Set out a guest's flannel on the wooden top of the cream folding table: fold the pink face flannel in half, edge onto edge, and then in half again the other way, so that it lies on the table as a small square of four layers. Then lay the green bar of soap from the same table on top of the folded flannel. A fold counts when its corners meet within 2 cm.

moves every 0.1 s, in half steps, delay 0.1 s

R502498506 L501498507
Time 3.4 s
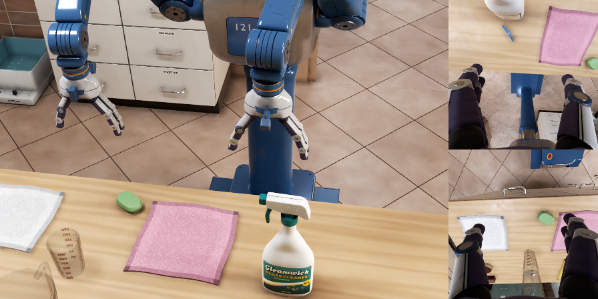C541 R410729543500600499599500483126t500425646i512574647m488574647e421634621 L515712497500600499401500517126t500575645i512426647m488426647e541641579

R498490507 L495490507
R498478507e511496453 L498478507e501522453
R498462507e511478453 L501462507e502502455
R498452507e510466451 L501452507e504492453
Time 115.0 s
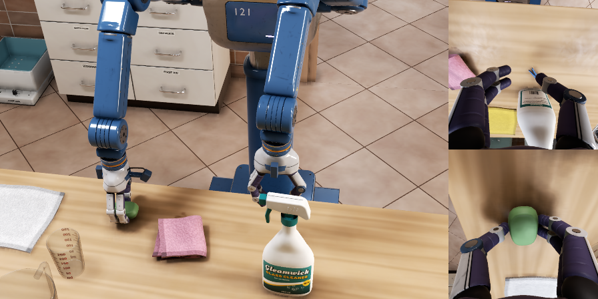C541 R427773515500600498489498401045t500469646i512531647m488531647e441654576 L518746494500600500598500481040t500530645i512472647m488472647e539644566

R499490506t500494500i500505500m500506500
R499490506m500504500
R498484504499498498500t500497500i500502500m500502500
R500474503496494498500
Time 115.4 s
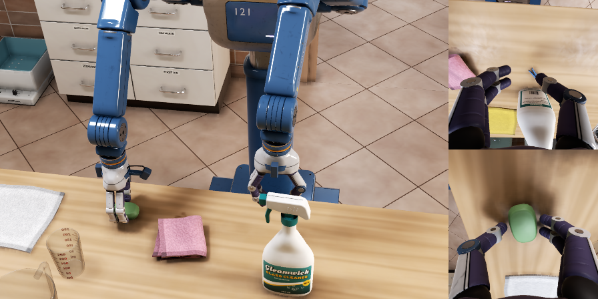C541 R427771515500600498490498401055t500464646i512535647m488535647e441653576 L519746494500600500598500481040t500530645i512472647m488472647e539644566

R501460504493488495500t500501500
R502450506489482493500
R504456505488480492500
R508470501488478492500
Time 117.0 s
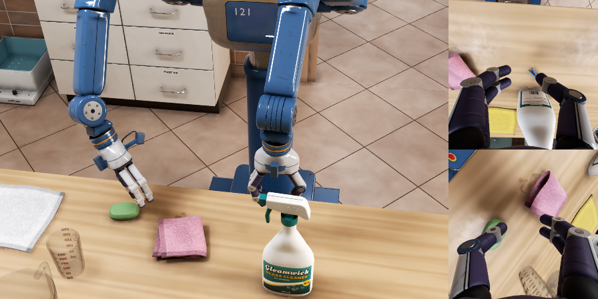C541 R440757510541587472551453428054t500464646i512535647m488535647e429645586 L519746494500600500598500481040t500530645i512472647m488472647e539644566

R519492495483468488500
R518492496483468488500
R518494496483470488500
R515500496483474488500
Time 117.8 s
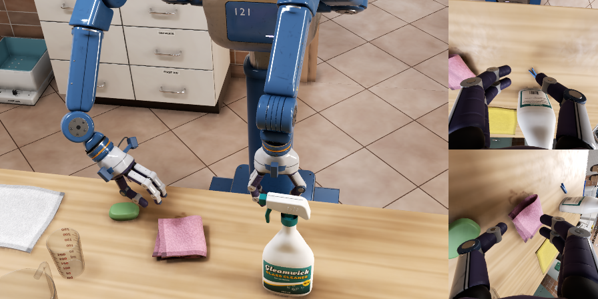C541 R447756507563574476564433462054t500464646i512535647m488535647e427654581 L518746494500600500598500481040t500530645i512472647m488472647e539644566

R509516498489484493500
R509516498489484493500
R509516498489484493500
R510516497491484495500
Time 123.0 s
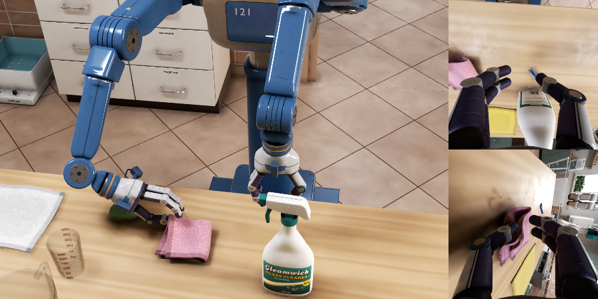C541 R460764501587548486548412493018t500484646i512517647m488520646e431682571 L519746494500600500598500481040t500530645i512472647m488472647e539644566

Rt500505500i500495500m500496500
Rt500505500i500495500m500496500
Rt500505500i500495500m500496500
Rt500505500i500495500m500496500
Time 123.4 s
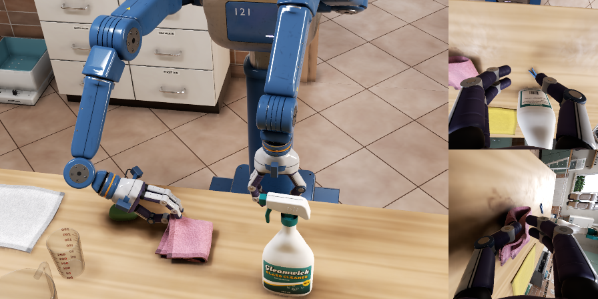C541 R460764501587548486548412493007t500489646i512511647m488516646e431682571 L519746494500600500598500481040t500530645i512472647m488472647e539644566

Rt500505500i500495500m500496500
Rt500505500i500495500m500496500
Rt500505500i500494500m500501500
Rt500505500i500494500
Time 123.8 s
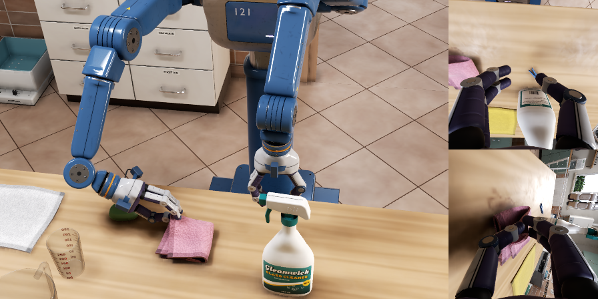C541 R460764501587548486548412493000t500494646i512506647m488512647e431682571 L519746494500600500598500481040t500530645i512472647m488472647e539644566

Rt500502499i500498499m500498500
Rt500505497i500496497m500494498
Rt500509495i500493496m500490497
Rt500511495i500492496m500490497
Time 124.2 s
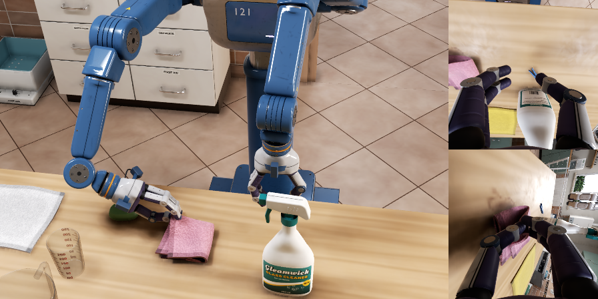C541 R460764501587548486548412493000t500496646i512504647m488513647e431682571 L518746494500600500598500481040t500530645i512472647m488472647e539644566

R504502515503500500500 Lt500502500i500497500m500497500
R506498513502500503500i500493497 L502498506500496500500t500507500i500493500m500493500
R510490513503500508500 L505498506501488502500
R513484510503500510500 L508498507502484503500t500505500
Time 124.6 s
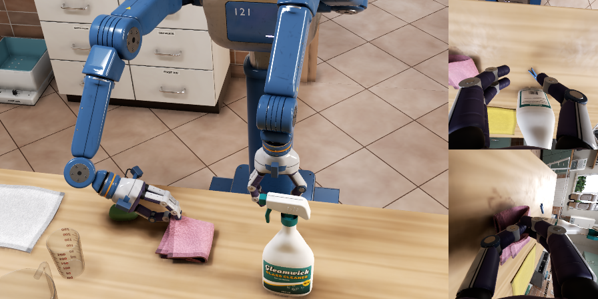C541 R460764501586550486549413493000t500496646i512503646m488512647e432681571 L519746494500600500599500483047t500533645i512469647m488468647e539644566

R516484510503500513500 L508498507501482504500
R515484509501502514500t500510495 L508498507500480503500
R515482509501502514500 L508498507501480502500
R512482508503500513500 L508498507502480503500
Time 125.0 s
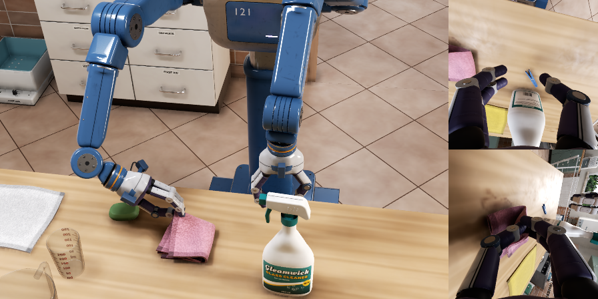C541 R462761501581558487557418492000t500496646i512503646m488512647e434673571 L521746494498600501600502497053t500536645i512466647m488465646e541643565

R512482506503500513500 L509498505502480503500
R514484504503500513500 L509498505502480503500
R514486504502500512500 L507498505502480503500
R512486506502500512500 L507498505500480503500
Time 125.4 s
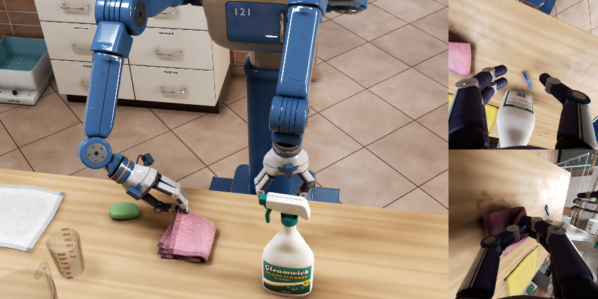C541 R465758501575565488564424490000t500496646i512503646m488512647e437666572 L522746494496600502599503511053t500536645i512465647m488465646e543643564

R512486506502500512500 L508498507500482503500
R515484503502500512500 L508498507502480503500
R518486504502500512500m500492497 L508498507502478503500
R520486502501500514500 L509500505502478503500
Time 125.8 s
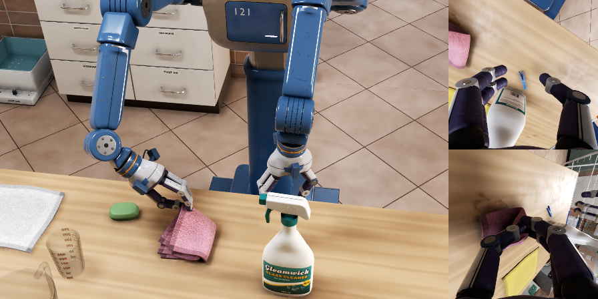C541 R467756501569571489570430489000t500496646i512503646m488512647e441661573 L524747494494600503597505526053t500536645i512465647m488465646e545642564

R521486504501500514500 L509500505502478503500
R521486504502500512500 L509498505502478503500
R521486504502500512500 L507498505501476502500
R521488504502500512500 L507498505500476503500
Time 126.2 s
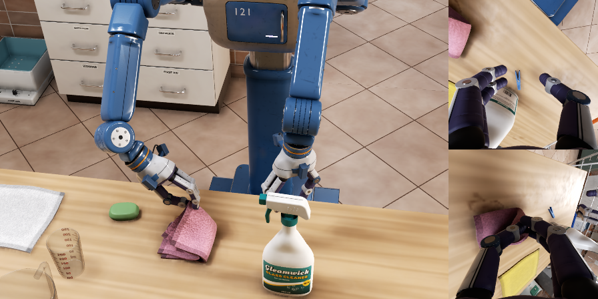C541 R471754501563577490577437488000t500496646i512503646m488512647e446656573 L526747494492600503591506541053t500536645i512465647m488465646e547642563

R521488504502500512500 L507498505501476504500
R521488504502500512500 L509498505502478503500
R522488503502500512500 L509498505502478503500
R522490503502500512500 L508500504502478503500
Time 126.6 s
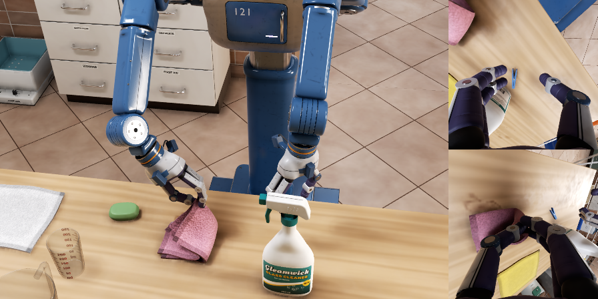C541 R474752500555583491582444488000t500496646i512503646m488512647e452653574 L527747494490599503583507556053t500536645i512465647m488465646e549641563

R522490503500500510500 L507498505501476504500
R522490505500500510500 L507500505502476503500
R522492505502500509500 L507498505501478502500
R524494504502500509500 L508500504501478502500
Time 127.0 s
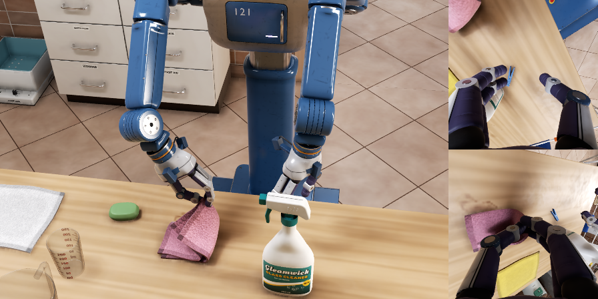C541 R478751500549587492586451487000t500496646i512503646m488511647e459650574 L529747494487599503572508569053t500536645i512465647m488465646e552641563

R522496503501500507500 L508500504501478504500
R524496504499500506500 L507500505502476503500
R524496504501498504500 L508498507502476503500
R527498504 L508498507502476503500
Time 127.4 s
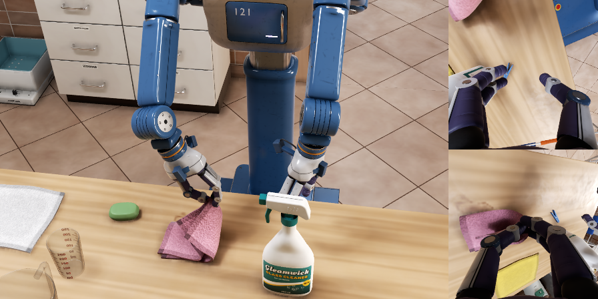C541 R482751500544590492588455486000t500496646i512503646m488511647e464650575 L530748494485599502559508580053t500536645i512465647m488465646e554640562

R527502504500500503500 L507500505501478504500
R527504504500500503500 L505500503502478503500
R525502503 L507500505501478502500
R524504504 L507500505501476502500
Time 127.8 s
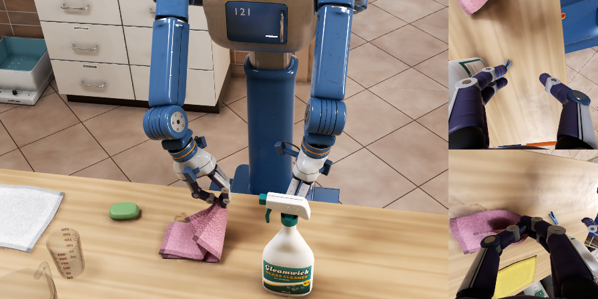C541 R487752499542591493590458486000t500496646i512503646m488511647e468650575 L532748494482598501546508589053t500536645i512465647m488465646e556640562

R525504506500500500500 L507500505502476503500
R527502504 L507498505502476503500
R527502504 L508498504501478504500
R527504504500498500500 L508498504501478504500
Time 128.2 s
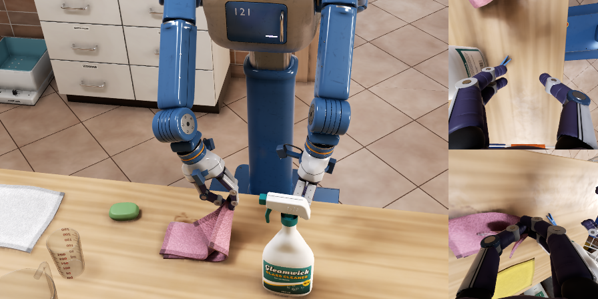C541 R491753499541591493590458486000t500496646i512503646m488511647e471652574 L533748494481598499530507595053t500536645i512465647m488465646e557639562

R527504504 L507500505502478503500
R525504506500500500500 L504500505501478502500
R521502507500500500500 L504500505501482502500
R513500507 L502498503501488502500
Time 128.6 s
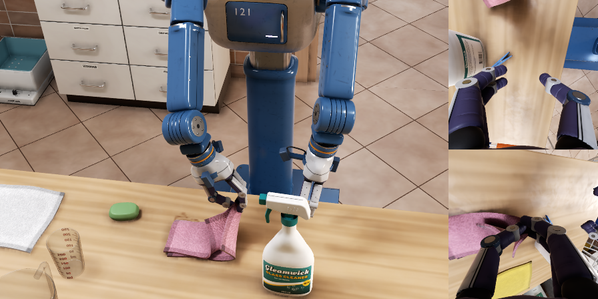C541 R496754498540591493590459486000t500496646i512503646m488511647e474653574 L534749494479598497515506599053t500536645i512465647m488465646e559638562

hold
L501498504
hold
hold
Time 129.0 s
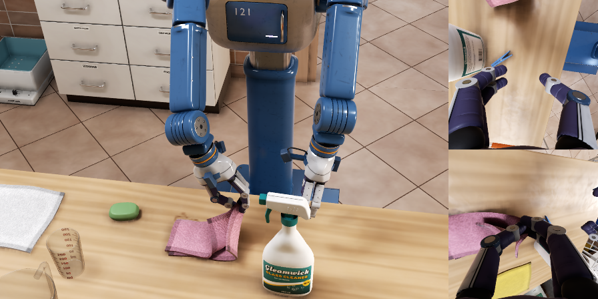C541 R496755498540591494590459486000t500496646i512503646m488511647e475654574 L534749494479598497511506599053t500536645i512465647m488465646e560638562

hold
hold
hold
R521506507498500494500
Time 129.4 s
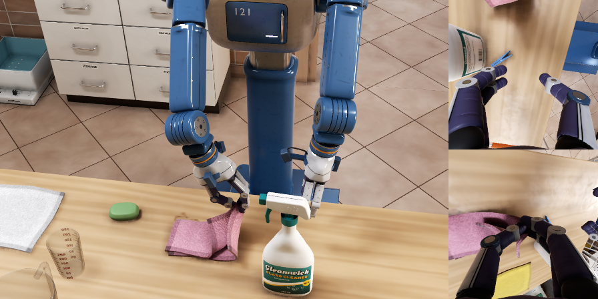C541 R496755498540591493590459486000t500496646i512503646m488511647e475654574 L535749494479598497511506599053t500536645i512465647m488465646e560638562

R537518504497500487500
R545526505496498482500
R545530505496498482500
R542530508496500482500
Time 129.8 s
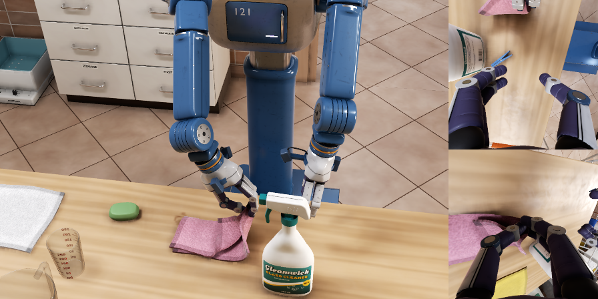C541 R503759498548588492587452487000t500496646i512503646m488511647e476657573 L535749494479598497511506599053t500536645i512465647m488465646e560638562

R537530511498500484500
R531528514499500486500
R524524511498498488500
R516514510
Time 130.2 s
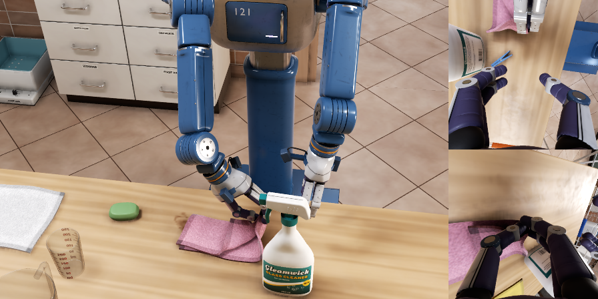C541 R509766498556582491581443487000t500496646i512503646m488512647e477663570 L534749494479598497511506599053t500536645i512465647m488465646e560638562

R507502509498500497500
hold
hold
hold
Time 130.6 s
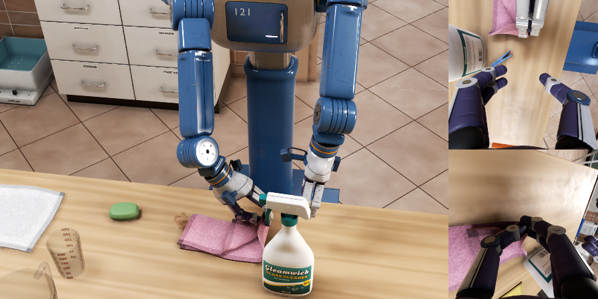C541 R510767498557581490580442488000t500496646i512503646m488512647e477665570 L534749494479598497511506599053t500536645i512465647m488465646e560638562

hold
R505496509t500505496i500497498m500495498
R507496509t500491500i500511501m500506500
R509494511t500476500i500521501m500516500
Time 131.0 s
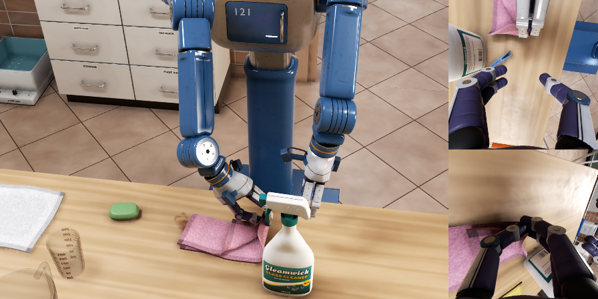C541 R510767499557581490580442488000t500496646i512503646m488511646e477664570 L534749494479598497511506599053t500536645i512465647m488465646e560638562

Rt500479500i500526500m500519500
R506494511t500478500i500521500m500516500
R506494511t500488500
R506494511500500497500t500493500m500503500
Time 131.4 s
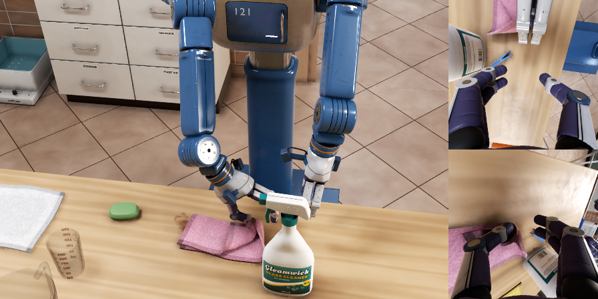C541 R511767499557581490580442488039t500472646i512528647m488529647e477664570 L535749494479598497511506599053t500536645i512465647m488465646e560638562

R506494511i500502500m500501500
R504494512
R504492512
R506494511500500497500
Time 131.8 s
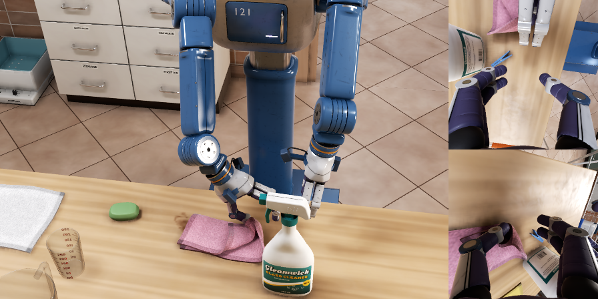C541 R511766500558581490580441487046t500468646i512531647m488531647e477664570 L534749494479598497511506599053t500536645i512465647m488465646e560638562

R506494511499500496500
R504492512498502494500
R504488515498504494500
R503484520500504490500
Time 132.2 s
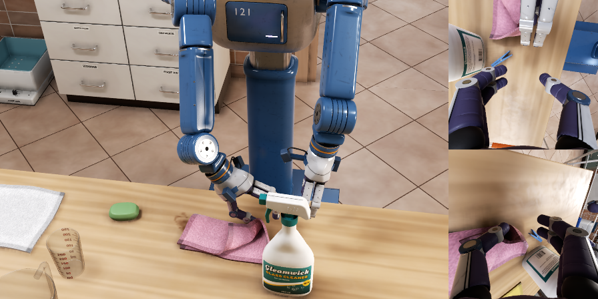C541 R512766500560579489578439487046t500468646i512531647m488531647e477663571 L534749494479598497511506599053t500536645i512465647m488465646e560638562

R503480523499506486500
R502480522498508484500
R499482521499510486500
R495482517500514487500
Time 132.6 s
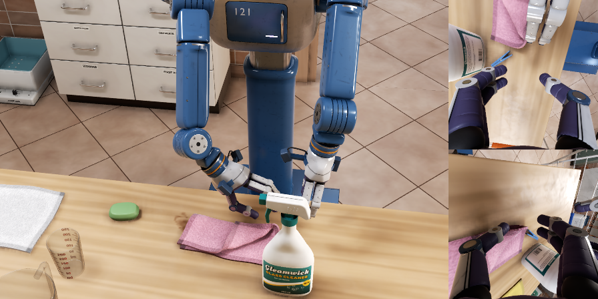C541 R511762503566574485572432483046t500468646i512531647m488531647e477659572 L534749494479598497511506599053t500536645i512465647m488465646e560638562

R490482513500518490500
R484486512501522492500
R477486510501526492500
R476488509502530493500
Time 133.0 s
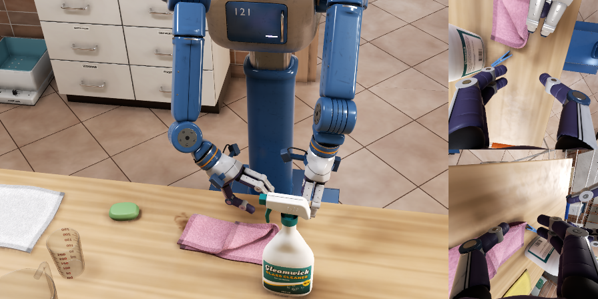C541 R508760504568569475564428473046t500468646i512531647m488531647e476655573 L535749494479598497511506599053t500536645i512465647m488465646e560638562

R475486507502530493500
R475488507502530493500
R475488507502530493500
R477490506503528495500
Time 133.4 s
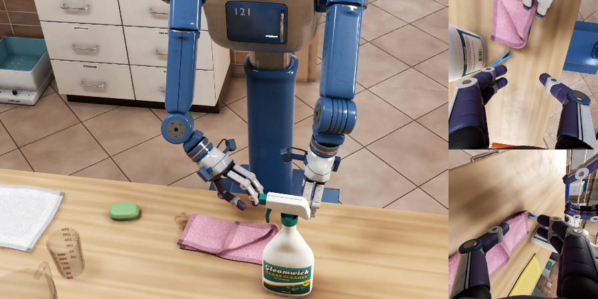C541 R502757504564567462553426459046t500468646i512531647m488531647e475650575 L535749494479598497511506599053t500536645i512465647m488465646e560638562

R478488505503526495500
R482490506503522495500
R488492507502518496500
R495496507500510497500
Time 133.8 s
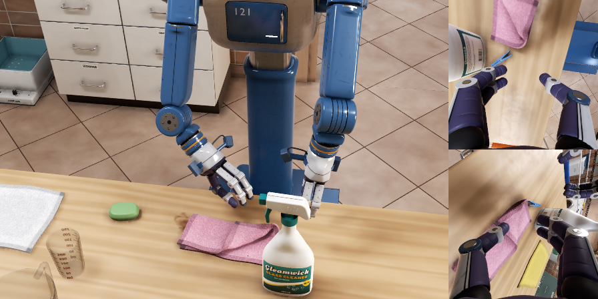C541 R497756504559565452542425449046t500468646i512531647m488531647e474647577 L534749494479598497511506599053t500536645i512465647m488465646e560638562

hold
hold
hold
R505498506
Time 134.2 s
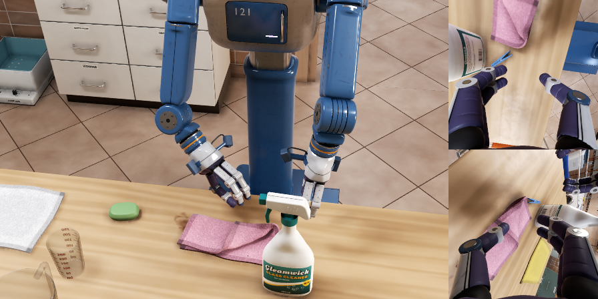C541 R496755504558565450540425448046t500468646i512531647m488531647e474647577 L534749494479598497511506599053t500536645i512465647m488465646e560638562

hold
R508496507
hold
R506498508
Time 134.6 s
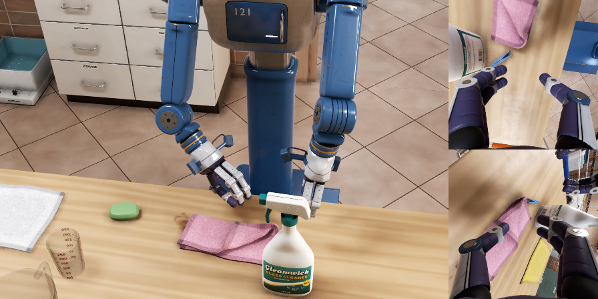C541 R497755504558565451540425448046t500468646i512531647m488531647e475647578 L534749494479598497511506599053t500536645i512465647m488465646e560638562

hold
hold
R507502505504504492500
R510504503506508485500
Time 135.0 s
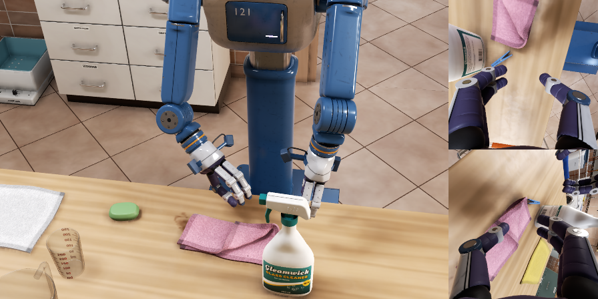C541 R497755504558565451540425448046t500468646i512531647m488531647e475646578 L534749494479598497511506599053t500536645i512465647m488465646e560638562

R513508500509512480500
R513508500512514480500
R514508502514516479500
R516508500513516477500
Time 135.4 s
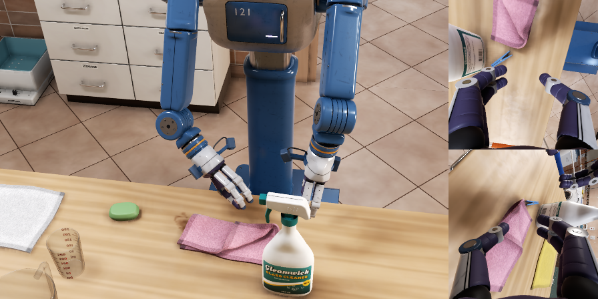C541 R499757503562561450525425439046t500468646i512531647m488531647e474649576 L534749494479598497511506599053t500536645i512465647m488465646e560638562

R516508500511514478500
R514510502512514480500
R514508502515514480500
R516508500515514480500
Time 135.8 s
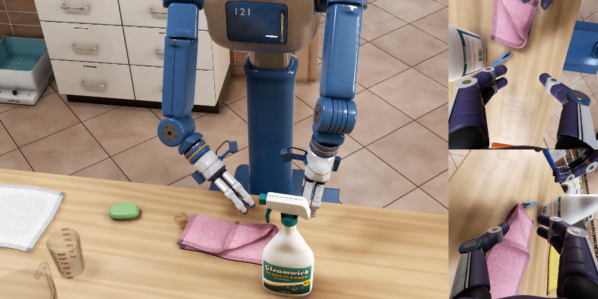C541 R501759502564556448507428431046t500468646i512531647m488531647e473653574 L534749494479598497511506599053t500536645i512465647m488465646e560638562

R516508500514514482500
R514508502514512482500
R514508502514514482500
R516508500514514482500
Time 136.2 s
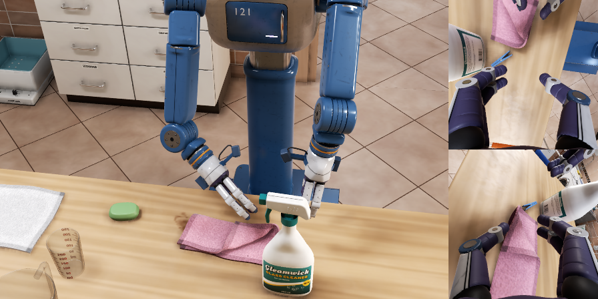C541 R503761501567553448491436424046t500468646i512531647m488531647e473656572 L535749494479598497511506599053t500536645i512465647m488465646e560638562

R517510502515512483500
R516508500514512486500
R514510499510510490500
R515514496508506494500
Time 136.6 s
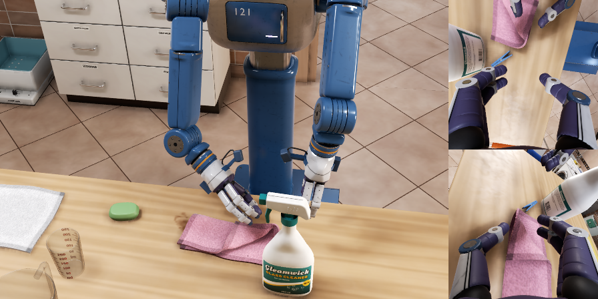C541 R506763500567551446477446419046t500468646i512531647m488531647e474659571 L534749494479598497511506599053t500536645i512465647m488465646e560638562

R515516493
R515514490
R514510489500500503500
R512500486
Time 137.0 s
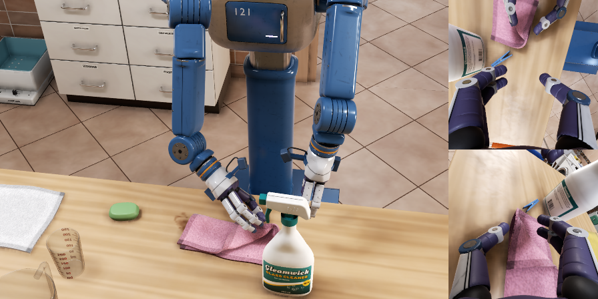C541 R508767497567552446475448418046t500468646i512531647m488531647e475663570 L534749494479598497511506599053t500536645i512465647m488465646e560638562

R510496484500500503500
R509496485501500504500
R507492487501500504500
R505488491501500504500
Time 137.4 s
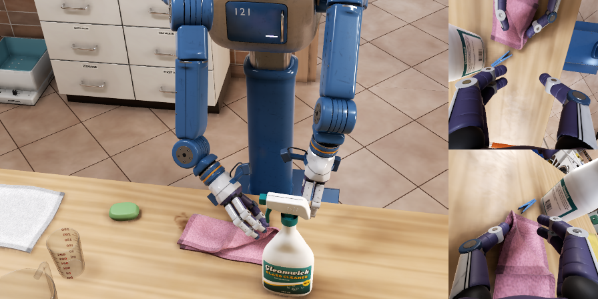C541 R509767493565554446476447418046t500468646i512531647m488531647e476665570 L534749494479598497511506599053t500536645i512465647m488465646e560638562

R503482498501500504500
R500482503501500504500
R501486507
hold
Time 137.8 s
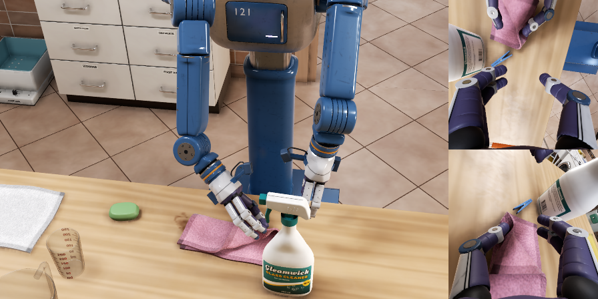C541 R509765491563556446478447418046t500468646i512531647m488531647e477663571 L535749494479598497511506599053t500536645i512465647m488465646e560638562

hold
hold
hold
hold
